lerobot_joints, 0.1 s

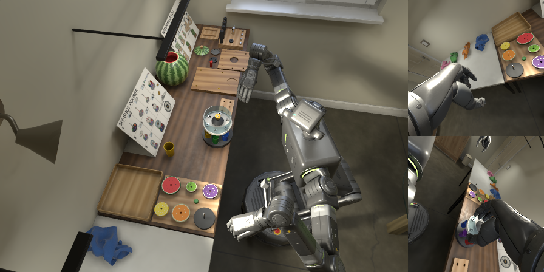R joints 149 95 -82 126 136 -91 -12, 259 -297 282, 10 10 -99, 48 87 14, 50, tips 15 14 124, 20 79 126, 4 79 125, -13 80 122, -28 82 110. L joints 126 70 -67 107 90 -103 36, 434 350 320, 0 0 -100, -100 0 0, 33, tips 15 -13 125, 15 -80 126, 6 -43 74, -10 -41 66, -22 -39 59. Torso joints 174. Base. Camera 567 596 1314, -5 -55 -83, -99 13 -3
{"right_j1.pos": 148.7, "right_j2.pos": 95.5, "right_j3.pos": -82.3, "right_j4.pos": 125.9, "right_j5.pos": 136.2, "right_j6.pos": -91.2, "right_j7.pos": -11.6, "right_grip.pos": 52, "right_thumb_x.pos": 15.3, "right_thumb_y.pos": 14.2, "right_thumb_z.pos": 124.5, "right_index_x.pos": 20.5, "right_index_y.pos": 78.9, "right_index_z.pos": 125.8, "right_middle_x.pos": 4.0, "right_middle_y.pos": 79.1, "right_middle_z.pos": 125.2, "right_ring_x.pos": -12.5, "right_ring_y.pos": 79.7, "right_ring_z.pos": 121.8, "right_little_x.pos": -27.6, "right_little_y.pos": 81.6, "right_little_z.pos": 109.6, "left_j1.pos": 126.2, "left_j2.pos": 69.9, "left_j3.pos": -66.7, "left_j4.pos": 107.2, "left_j5.pos": 90.3, "left_j6.pos": -103.3, "left_j7.pos": 36.5, "left_grip.pos": 35, "left_thumb_x.pos": 14.7, "left_thumb_y.pos": -13.4, "left_thumb_z.pos": 124.6, "left_index_x.pos": 15.1, "left_index_y.pos": -80.0, "left_index_z.pos": 125.9, "left_middle_x.pos": 6.0, "left_middle_y.pos": -43.5, "left_middle_z.pos": 74.3, "left_ring_x.pos": -10.0, "left_ring_y.pos": -40.7, "left_ring_z.pos": 65.7, "left_little_x.pos": -21.7, "left_little_y.pos": -39.3, "left_little_z.pos": 59.2, "t1.pos": 174.4, "forward.pos": 0.0, "left.pos": 0.0, "turn_left.pos": 0.0}

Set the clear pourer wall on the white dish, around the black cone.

{"right_j1.pos": 150.2, "right_j2.pos": 97.5, "right_j3.pos": -78.9, "right_j4.pos": 128.7, "right_j5.pos": 139.9, "right_j6.pos": -93.4, "right_j7.pos": -8.0, "right_grip.pos": 52, "right_thumb_x.pos": 15.2, "right_thumb_y.pos": 13.8, "right_thumb_z.pos": 124.5, "right_index_x.pos": 20.5, "right_index_y.pos": 79.1, "right_index_z.pos": 125.9, "right_middle_x.pos": 4.1, "right_middle_y.pos": 79.2, "right_middle_z.pos": 124.8, "right_ring_x.pos": -13.0, "right_ring_y.pos": 80.1, "right_ring_z.pos": 121.3, "right_little_x.pos": -27.6, "right_little_y.pos": 81.8, "right_little_z.pos": 109.6, "left_j1.pos": 126.2, "left_j2.pos": 69.9, "left_j3.pos": -66.7, "left_j4.pos": 107.2, "left_j5.pos": 90.3, "left_j6.pos": -103.3, "left_j7.pos": 36.5, "left_grip.pos": 35, "left_thumb_x.pos": 14.5, "left_thumb_y.pos": -13.5, "left_thumb_z.pos": 124.6, "left_index_x.pos": 15.2, "left_index_y.pos": -79.5, "left_index_z.pos": 125.9, "left_middle_x.pos": 6.1, "left_middle_y.pos": -43.5, "left_middle_z.pos": 74.4, "left_ring_x.pos": -10.0, "left_ring_y.pos": -40.4, "left_ring_z.pos": 65.1, "left_little_x.pos": -21.4, "left_little_y.pos": -39.4, "left_little_z.pos": 59.3, "t1.pos": 174.4, "forward.pos": -0.1, "left.pos": -0.1, "turn_left.pos": 0.0}
